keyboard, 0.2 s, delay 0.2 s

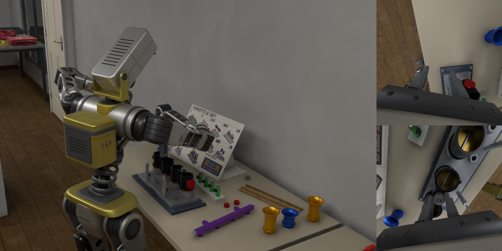R -98 784 1861, 0 100 0, -36 0 -93, 26. L -284 749 1962, 0 100 0, 98 0 19, 50. Base. Camera 931, 1 33 95, 100 -2 0

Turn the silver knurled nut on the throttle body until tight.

R> q12 z15
